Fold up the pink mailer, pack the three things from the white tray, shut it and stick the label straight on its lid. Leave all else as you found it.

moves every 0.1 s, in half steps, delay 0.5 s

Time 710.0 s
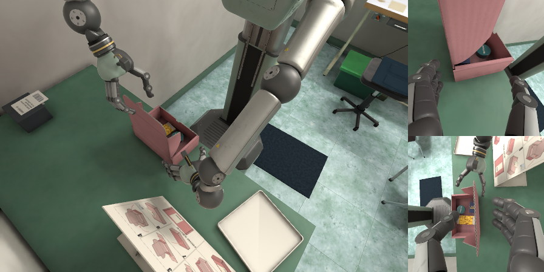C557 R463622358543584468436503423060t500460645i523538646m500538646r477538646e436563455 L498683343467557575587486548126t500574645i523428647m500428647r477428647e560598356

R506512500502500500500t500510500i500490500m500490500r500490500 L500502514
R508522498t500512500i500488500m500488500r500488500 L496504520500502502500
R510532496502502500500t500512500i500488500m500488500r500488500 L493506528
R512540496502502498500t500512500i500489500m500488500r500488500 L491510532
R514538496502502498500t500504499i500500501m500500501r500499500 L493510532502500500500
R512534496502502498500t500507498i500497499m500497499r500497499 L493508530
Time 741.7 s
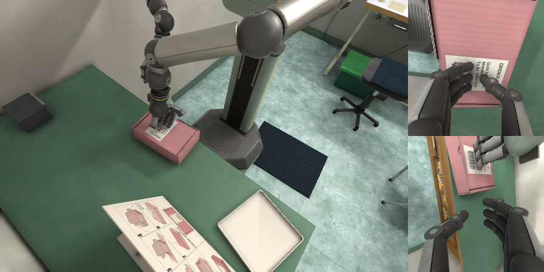C557 R461664422481566427455429447026t500477645i523521646m500521647r477521646e442595543 L474679378496600494447493416011t500516645i523487646m500487646r477486647e540571365

L514524518
L506524506
L502512502
L502502500
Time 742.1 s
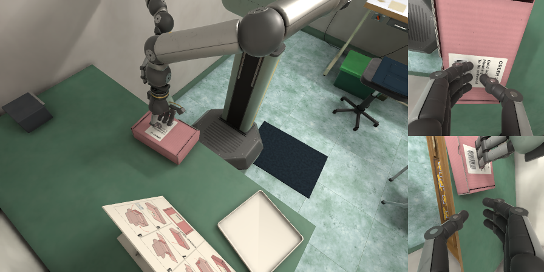C557 R461664422482566427455429446026t500477645i523521646m500521647r477521646e442595543 L475677379496600494447493416012t500516645i523486647m500486647r477486647e540569364

L502492500
L504474498i500499501m500498501
L506452496m500499500
L524446481502500504500
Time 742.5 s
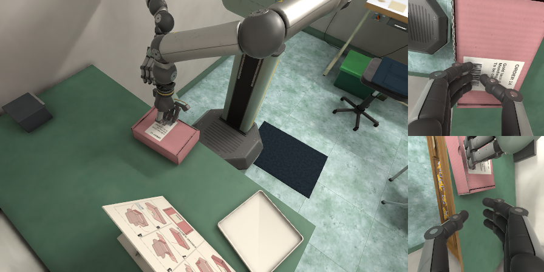C557 R461664422481566427455429447026t500477645i523521646m500521647r477521646e442595543 L479680384496600494447493416011t500516645i523487646m500487646r477487646e541571364

L547450457506500508500
L565460438508500512500
L574466430508502512500e604472432
L574470432508502512500
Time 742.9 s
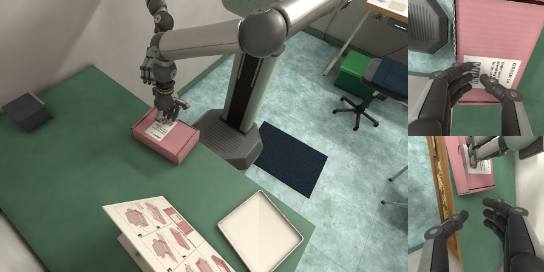C557 R461664422481566427455429447026t500477645i523521646m500521647r477521646e442595543 L479675384496600494447493416012t500516645i523486647m500486647r477486647e542568363

L567472438508500512500
L553478451506500508500
L535486467504500506500
L518494484
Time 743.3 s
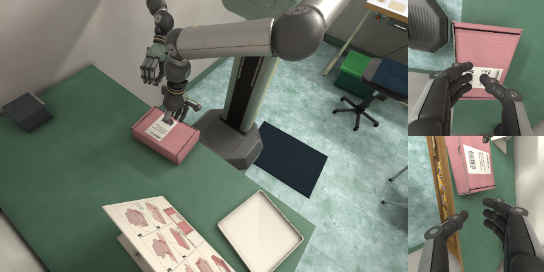C557 R461664422482566427455429446026t500477645i523521646m500521647r477521646e442595543 L489666374490599498447493415012t500516645i523485647m500486647r477486647e555563352

hold
hold
hold
hold
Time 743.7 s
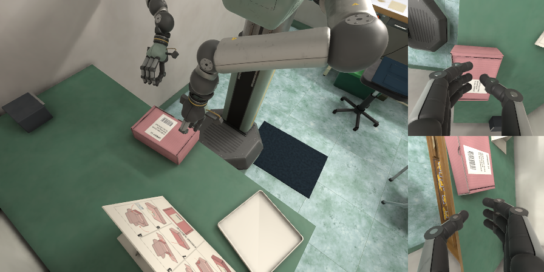C557 R461664422481566427455429446026t500477645i523521646m500521647r477521646e442595543 L502661362482598504447493415012t500516645i523485647m500486647r477486647e580559341

hold
hold
hold
hold
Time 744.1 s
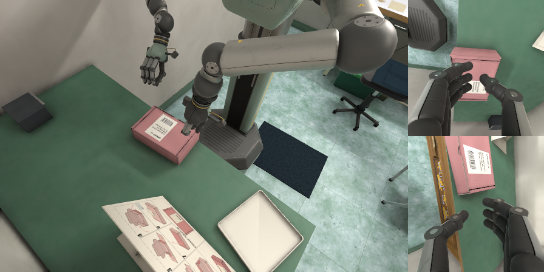C557 R461664422481566427455429447026t500477645i523521646m500521647r477521646e442595543 L503661361482598504447494415012t500516645i523485647m500486647r477486647e581559341

hold
hold
hold
hold
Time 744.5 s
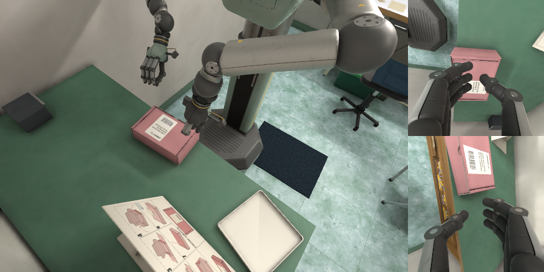C557 R461664422481566427455429446026t500477645i523521646m500521647r477521646e442595543 L503661361482598504447494415012t500516645i523485647m500486647r477486647e581559341

hold
hold
hold
hold
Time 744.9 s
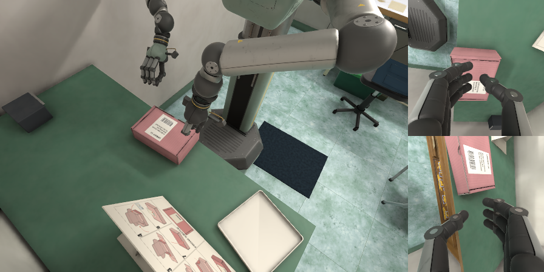C557 R461664422481566427455429446026t500477645i523521646m500521647r477521646e442595543 L503661361482598504447494415012t500516645i523485647m500486647r477486647e581559341

done
